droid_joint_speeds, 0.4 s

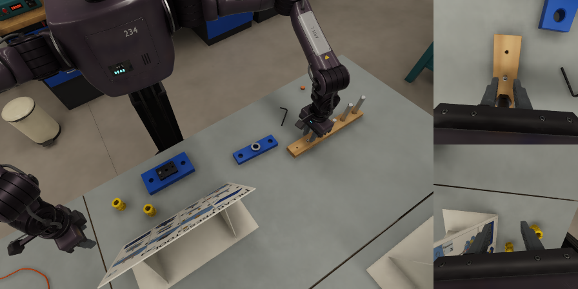R joints 117 55 -129 102 -71 12 26, 479 -313 168, 0 0 -100, -95 -30 0, 52. L joints 93 72 -118 82 -65 4 15, 448 492 60, 0 0 -100, -100 -8 0, 26. Torso joints 823. Base. Camera 792 17 856, -51 16 -85, 42 90 -9

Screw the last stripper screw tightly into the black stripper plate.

[0.00, 0.00, 0.00, 0.00, 0.00, 0.00, 0.00, 0.53, -0.12, -0.06, -0.01, -0.06, 0.12, 0.01, 0.01, 0.77, 0.000, 0.000, 0.000, 0.000]
